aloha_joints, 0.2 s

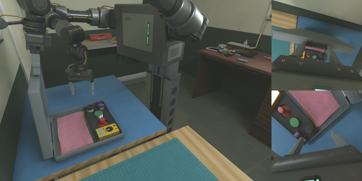R joints 98 19 -110 126 -67 -12 -30, 423 -107 911, 12 11 -99, 69 -72 1, 92. L joints 124 -6 -117 72 -64 29 -25, 606 -17 1126, 22 -6 -97, -28 -96 0, 70. Torso joints 743. Base. Camera 721 606 1329, -60 -63 -49, -72 69 0
[2.156, -0.108, -2.044, 1.258, -1.116, 0.509, -0.442, 0.63, 1.714, 0.325, -1.924, 2.194, -1.164, -0.214, -0.515, 0.84, 0.743, 0.000, 0.000, 0.000]

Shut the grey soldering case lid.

[2.159, -0.097, -2.032, 1.289, -1.128, 0.519, -0.429, 0.55, 1.742, 0.471, -1.944, 2.234, -1.187, -0.151, -0.619, 0.84, 0.744, 0.000, 0.000, 0.000]
